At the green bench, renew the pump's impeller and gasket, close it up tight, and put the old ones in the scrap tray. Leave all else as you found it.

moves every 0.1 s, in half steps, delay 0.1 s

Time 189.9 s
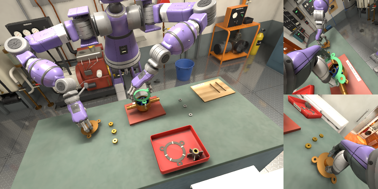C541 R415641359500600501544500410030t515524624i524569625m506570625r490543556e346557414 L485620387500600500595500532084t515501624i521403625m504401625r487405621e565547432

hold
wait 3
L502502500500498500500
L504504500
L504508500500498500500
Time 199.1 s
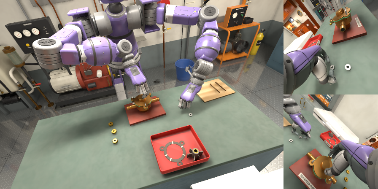C541 R485617386497600500551501414045t515517625i524577625m506577625r490540564e406551377 L543651387500600500569500572016t517475607i517432608m506457574r490460566e580562461

L500514500
L500506500
hold
hold
Rt500506500i500495500m500495500 L500502502500498500500t501495499i500505500
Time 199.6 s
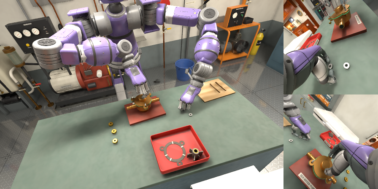C541 R485617386497600500551501414045t515517625i523577625m506577625r490540566e406551377 L542652387500600500569500572016t517475607i517432608m506457574r490460566e580563460

R500500500500498500500 Le500492498
R498498498t500506500m500495500 Li500505500
R494498494t500502499i500499500m500499500 L500502498500502500500t500498500i500505500
R483498485500498500500t501506499i500497500m500497500r500501499 Li501505500
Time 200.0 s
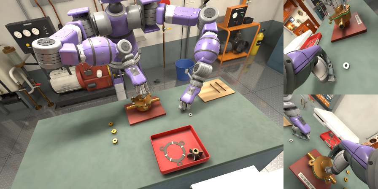C541 R485616386497600500552501414034t515523625i523572625m506572625r490540566e405551377 L542652387500600500569500572008t518470606i518437607m506457574r490460566e580562460

R467496471500496500500t500501500i501500500m500499500r500500501 Lt500498500
R446496454502492498500t500504499i500498499m500498499r500500499 Lt500497500i500504500
R432498440502488498500t500498500i500499500m500499500r500500501 Lt500500499i500501500
R424500431500486498500e391484536 Lt500498499i500503499m500500497r500500497
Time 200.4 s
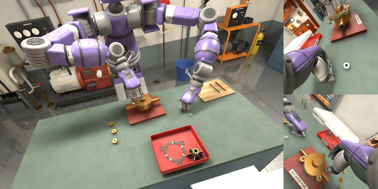C541 R477616378498600500556501417029t515526624i524570625m506570625r490540565e395550379 L542652387500600500569500572005t517469607i518440608m506457574r490460566e580563460

R422500429500486498500e397488544 L500500502
R420498429500486500500e406494547 L502492502t501496499i501503499m500500497r500500497
R420500431500486500500e422496547 L500480500i501504499m500500497r500500497
R428510436500486498500e441500540 L500460500i501505498m500500497r500500497
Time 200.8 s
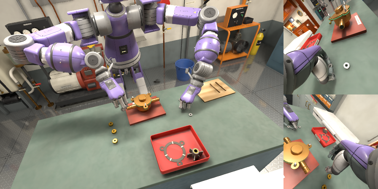C541 R458616362499600500565501424030t515524624i524570625m506569625r490540566e369548390 L543651387500600500569500572005t518468606i519440608m506457570r490460562e580562461

R436524442500488498500 L500438498m500500497r500500497
R455548460500492500500 L500424498
R471570475 L500416500m500500497r500499498
R488580488500498500500 L500414500500498500500e507462526
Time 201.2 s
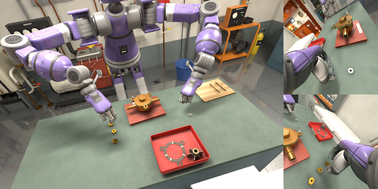C541 R447625352500600501570500428030t515524624i524570625m506569625r490540566e364551394 L543636387500600500569500572004t518468606i518440608m506457567r490460559e582555466

R496578496 L496418500500496500500
R500558500 L488432502502492500500m500499498r500499499
R500536500 L482450503502484500500
R500516502 L472472505500476500500
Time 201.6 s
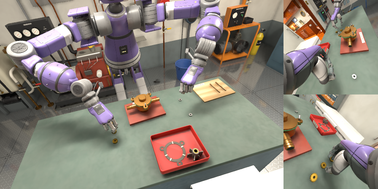C541 R447638352500600501570500429030t515524624i524570625m506569625r490540566e366557393 L540621387500600500564500577005t518468607i518440608m506456564r490458558e583549470

R500506500 L462488507500468500500
R500500500 L456496507500464500500
L454498508500462500500
L456502507500462502500
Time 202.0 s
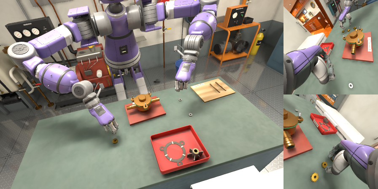C541 R447639352500600500570500429030t515524624i524570625m506569625r490540566e366558393 L533619389501600500546500589005t518468607i518440608m506455564r490458558e583548470

L456500507500464502500
L456500507500462500500e493502466
L456500507500462500500
L456500505500462500500
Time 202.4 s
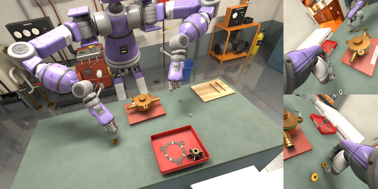C541 R447638352500600500570500429030t515524624i524570625m506569625r490540566e366557393 L522619391500600500517500598005t518468607i518440608m506455564r490458558e581549463

L456500507500462500500
L456498507500462500500
L456500507500462500500
L456502507500462500500e467506425
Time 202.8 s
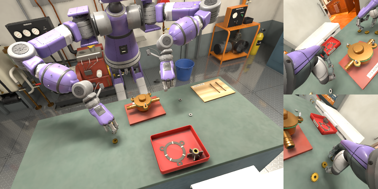C541 R447639352500600500570500429030t515524624i524570625m506569625r490540566e366557393 L514619392500600500493500600005t518468607i518440608m506455564r490458558e578551454

L456500507500462500500e457506421
L456500507500464500500e449510422
L456500507500464500500
L456502507500462500500
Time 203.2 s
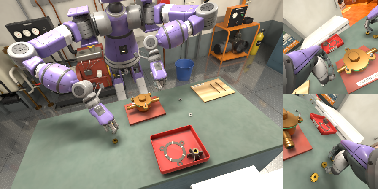C541 R447639352500600500570500429030t515524624i524570625m506569625r490540566e366557393 L505619394500600500467500594005t518468607i518440608m506455564r490458558e570553438

L458502505500464500500
L464510507500470498500
L474516505500478498500
L484520503500486500500t499497498
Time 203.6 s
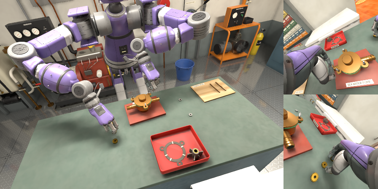C541 R447638352500600500570500429030t515524624i524570625m506569625r490540566e366558393 L497621395500600500445500583005t518468607i518440608m506455564r490458558e558558424

L492516500500492500500
L496510502
hold
hold
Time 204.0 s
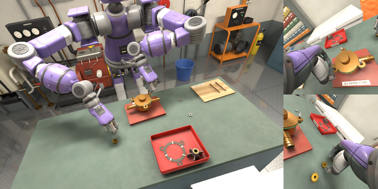C541 R447638352500600500570500429030t515524624i524570625m506569625r490540566e366558393 L495623396500600500440500580005t518468606i518440608m506455564r490458558e553561421

L502500500
hold
hold
hold
R502506502 L500500500496500500500e496488496
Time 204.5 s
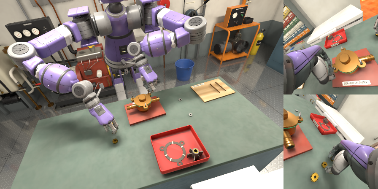C541 R447638352500600500570500429030t515524624i524570625m506569625r490540566e366558393 L495623396500600500441500580005t518468606i518440608m506455564r490458558e554561421

R504514506 L500500500494500498500e492482492
R502528506 L498504500494500498500e490484490
R500536502 L498510500494500498500e490492490
R502536502 L500516498e492500494
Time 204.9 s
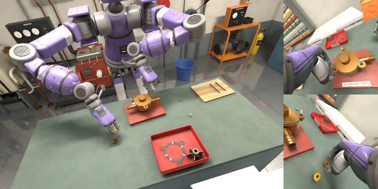C541 R447643353500600500570500429030t515524624i524570625m506569625r490540566e366559392 L495624396501600496441504580005t518468606i518440608m506455564r490458558e552559420

R502528500 L500518498
R500514500 L500518500
L500518500
R500500500 L500516500
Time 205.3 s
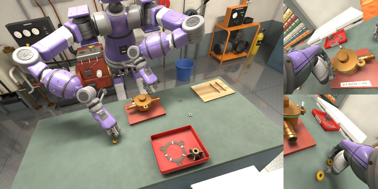C541 R447647353500600500570500429030t515524624i524570625m506569625r490540566e368563392 L495628395502600495441505580005t518468606i518440608m506455564r490458558e551560419

L500512500
Lt500498499i501506497
hold
hold
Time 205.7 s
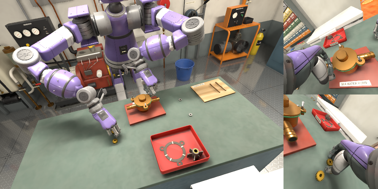C541 R447647353500600500570500429030t515524624i524570625m506569625r490540566e368563392 L495630395502600495441505580005t518468607i518440608m506455564r490458558e551561419

Rt500504500i500496500m500495500 Lt500499499i501503498
Lt500500499i500500501
Ri500496500m500495500 Lt500501500i500499500
Rt500503500i500496500m500495500 L500496500t500502500i500498500
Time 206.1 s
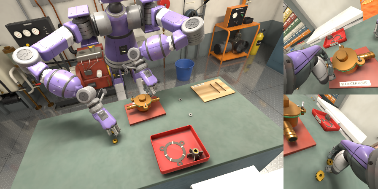C541 R447647353500600500570500429023t515528624i524566625m506565625r490540566e368563392 L495630395502600495441505580006t518468606i518439609m506455564r490458558e551561419

Rt500503500i500496500m500495500 L500482500t500503500i500498499
Ri500495500m500497500 L504464500500502500500t500503500i500497499
Rt500498500i500495500m500501499 L514450502500512500500t500506500i499493500m500501504r500501503e527458517
Rt500503500i500499500m500497499 L530444503502526498500t500504500i499494500m500500506r500501505e549440538
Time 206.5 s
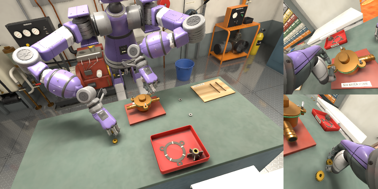C541 R447647353500600500570500429019t515528624i524562626m506562626r490540566e368563392 L496625395501600495442505581010t518471606i518437608m506456564r490458558e552559420

R500500500t501512497i499497498m500493497r500500498 L556452496504550498500t499502500i499496500m500500506r500501506e591436587
Rt501514496i499497498r500500497 L578468491506570498500m500500506r500501505e617446638
Rt501511497m500495498 L586486503506580500500e612466672
Rt500512497i499495499m500494498r500500497 L585496519504580500500m500500503r500500502e586480681
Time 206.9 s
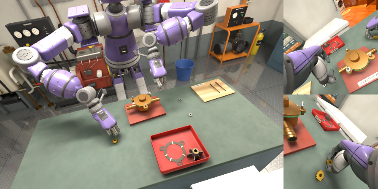C541 R447647353500600500570500429017t516530624i524562625m506561625r490540564e368563392 L509616394502600497478503598016t517475606i517432608m506456572r490460565e569547437

R500496500t501514496i499493498m499493497r500500497 L577500525502574500500e556488662
R500490500 L567500518502564500500
R500486500m499492497r500501497 L556502508502552502500
R500482498t500513496 L554504502502550502500
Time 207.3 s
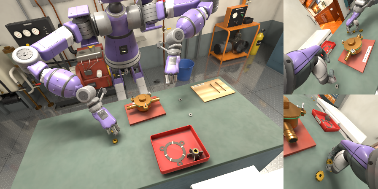C541 R447646353500600500570500429016t516530624i524562625m506561625r490541560e367562392 L525616399500600499533501595016t517475606i517432608m506456574r490460566e583544474

R500478500 L552510504502548500500
R500458500r500501497 L552526504502550500500e505516524
R500436500 L550544504502548500500e500534510
R500422500 L534570503500534500500e502538492
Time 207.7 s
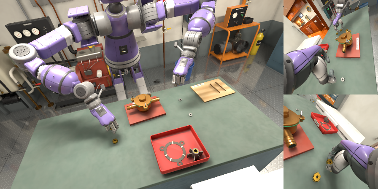C541 R447637353500600500570500429016t516530624i524561625m505561625r490542557e365557393 L536621399500600500563500578016t517474606i517431608m506456574r490460566e584548479

R500416500 L516590503500518500500e499542480
R504418506 L504596502e499540476
R512424512500496502500 L500586502e497532472
R531444527502490502500t500515496i499493498m500491497r500501499 L500562502e497518476
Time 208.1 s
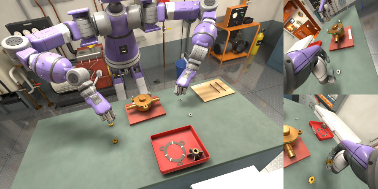C541 R448620354500600500571500429016t516530624i524561625m505561625r490542556e363549395 L538640400500600500569500573016t517474606i517431608m506456574r490460566e583556474

R549460542500486500500t500517495i498492498m500490496 L500540502
R564480560500482500500t500515496i499493498m500491496e537484475 L500518500
R572494568500480500500t500513496i499494498m500492496e547488468
R581500573500476500500e555496464
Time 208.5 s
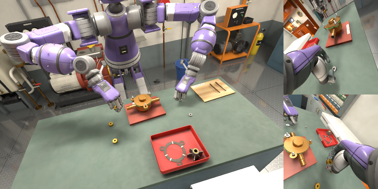C541 R461614365499600500579500439016t515530624i524561625m505561625r490543555e370546390 L538645400500600500569500573016t517474606i517432608m506456574r490460566e583557472

R583502575502476500500e567498462
R583500575502476498500i499495498m500493497
R581500575500476498500
R579500573500478500500
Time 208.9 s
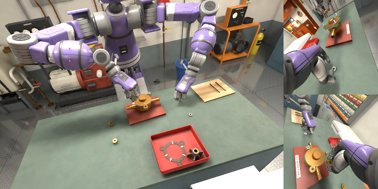C541 R478615381500600500588500453016t515530624i524561625m505561625r490543555e384546382 L538645400500600500569500573016t517474606i517431608m506456574r490460566e583557472

R578504569500478500500 L500500500
R564510558500482500500
R550516546500486498500e562510488
R531518529500490498500e538508493
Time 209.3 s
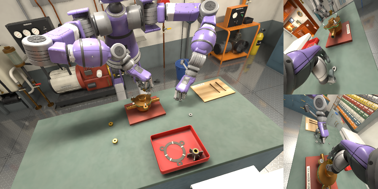C541 R491616393499600500594501465016t515530624i524561625m505561625r490543555e397548378 L538645400500600500569500573016t517474606i517432608m506456574r490460566e583557472

R514516514e520512497
R504510506
hold
hold
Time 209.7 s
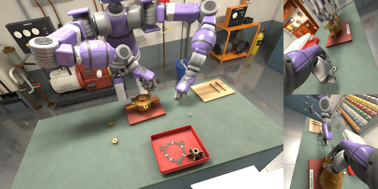C541 R494619396500600500595500468016t515530624i524561625m505561625r490543555e403550377 L538645400500600500569500573016t517474606i517432608m506456574r490460566e583557472

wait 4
R502500498498500500500
R502502498496500500500
R502506500496500500500
R500512502496500502500
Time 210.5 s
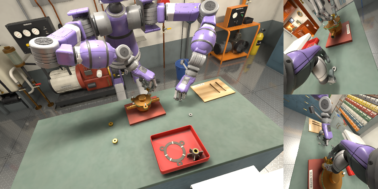C541 R495619395500600498595499468016t515530624i524561625m505561625r490543555e404550377 L538645400500600500569500573016t517474606i517432608m506456574r490460566e583557472

R500514500
R500516500
R500512500
R500510500500506500500
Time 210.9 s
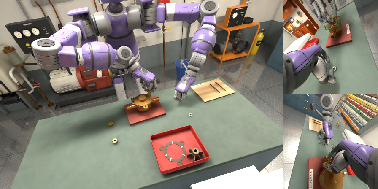C541 R495622396499600497595500468016t515530624i524561625m505561625r490543555e405552377 L538645400500600500569500573016t517474606i517432608m506456574r490460566e583557472

R500506498500546500500
R500502498500588500500t499514496m501492497
R500500498500608500500t500516495i498493498m500491496
R500502498498616500500t500519494i498492498m500490495
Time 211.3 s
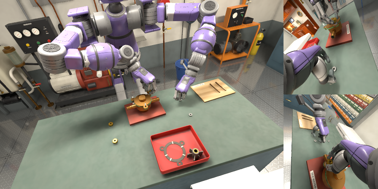C541 R495623395498600498574500432016t515530624i524561625m506561625r490543555e414560377 L538645400500600500569500573016t517474606i517431608m506456574r490460566e583557472

R500502498498616500500t501520494e611526516
R498500498498616500500e615486520
R498500498498614502500e611452524
R498500498498612502500e591464527
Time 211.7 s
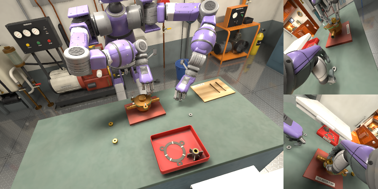C541 R495623395498600500509500400016t514530624i524561625m506560625r490543555e432562379 L538645400500600500569500573016t517474606i517432608m506456574r490460566e583557472

R498500498500614500500
R498500498500614500500e549514522
R498500500500614500500e543500521
R498500500500614502500t503520493e531496515
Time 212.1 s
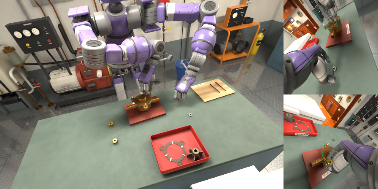C541 R494623395498600502426500433016t514530624i524561625m506560625r490543555e449559385 L538645400500600500569500573016t517474606i517431608m506456574r490460566e583557472

R498500500500614500500
R498500500500610500500e498520502
R498500500500612500500
R498500500500612500500
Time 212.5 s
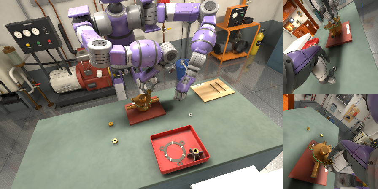C541 R494623395500600503401499510016t515530624i524561625m506561625r490543555e449562386 L538645400500600500569500573016t517474606i517431608m506456574r490460566e583557472

R498500502500612500500e459510481
R498500502500614500500e445498474
R500500502500612500500
R500500502500612498500
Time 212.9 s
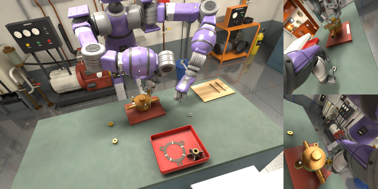C541 R494623396502600502441499581016t515530624i524561625m506561625r490543555e439564382 L538645400500600500569500573016t517474606i517432608m506456574r490460566e583557472

R500500502498612498500
R500500502500614500500t502518494m500491496e395518484
R500500502500614500500t501515496i499493498m500492497
R500500500500610498500t502518494m500491496
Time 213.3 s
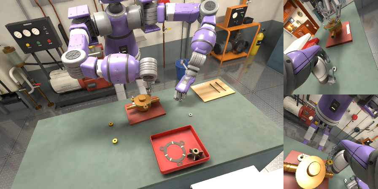C541 R494623396502600500510500600016t515530624i524561625m506560625r490543555e423566378 L538645400500600500569500573016t517474606i517431608m506456574r490460566e583557472

R500500500500610498500t502520494i498491497m499490496
R500500500500604498500e424472501
R500500500500568498500
hold
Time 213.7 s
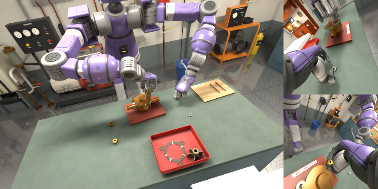C541 R494623395502600498577500564015t515530624i524561625m506561625r490543555e404564378 L538645400500600500569500573016t517474606i517432608m506456574r490460566e583557472

R502500500500506500500t502518494i498492497
Rt502513496i499494498m500492497
Rt501514496
Rt501514496m500493497
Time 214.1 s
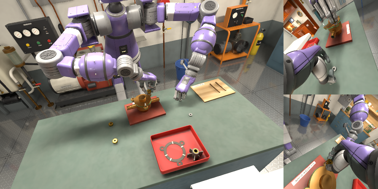C541 R495623395502600498585500553016t516530624i523561625m506560625r490543555e402562378 L538645400500600500569500573016t517474606i517432608m506456574r490460566e583557472

R500500500502498502500t500506499i499498500m500497499
Rt499500500i499500500m500501500
R500500500502500502500t500499500i500501500m500501500
R500500498502498504500t500499500i500502500m500502500
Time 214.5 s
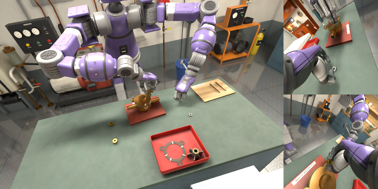C541 R495623396501600499584500554018t515528625i523562626m506561625r490543555e403563378 L538645400500600500569500573016t517474606i517431608m506456574r490460566e583557472

R500500498502464504500t500498500i500502500m500502500
R498500500500420502500t500496500i500505500m500505500r500500501
R500500500500392500500t500497500i500505500m500507500r500498505
R500500500500386500500i500504500r500499505
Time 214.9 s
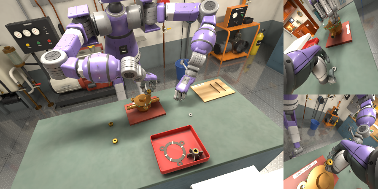C541 R494623395499600499567501574023t515526624i524565626m506565626r490543555e408564378 L538645400500600500569500573016t517474606i517432608m506456574r490460566e583557472

R502500500500384500500m501503500r500499505
R502500500500386500500m501500500r500499505
R500500500500388502500r500499505
R500500500498386502500r500499504
